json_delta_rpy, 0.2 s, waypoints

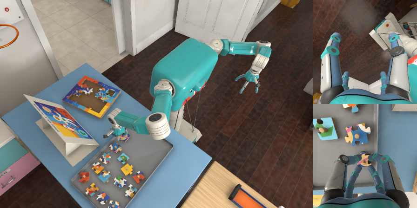R -36 -548 79, -1 0 -100, -67 74 1, 25, tips 0 -19 123, 20 0 123, 0 19 123, -20 0 123. L 368 205 211, 0 0 -100, 0 -100 0, 126, tips 0 73 123, 73 0 123, 0 -73 123, -73 0 123. Base. Camera 483 -903 1277, -34 46 -82, 76 65 5

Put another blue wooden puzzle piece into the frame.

{"right": {"position": {"x": 15.5, "y": -35.9, "z": -2.0}, "rotation": {"roll": 0.1, "pitch": 0.0, "yaw": 0.9}, "index": {"index_x": 0.1, "index_y": 0.0, "index_z": 0.0}, "middle": {"middle_x": 0.0, "middle_y": 0.1, "middle_z": 0.0}, "ring": {"ring_x": -0.1, "ring_y": 0.0, "ring_z": 0.0}}, "left": {"position": {"x": 0.4, "y": -0.7, "z": 0.5}}, "base": {"forward": -0.2, "left": -0.1, "turn_left": 0.0}}
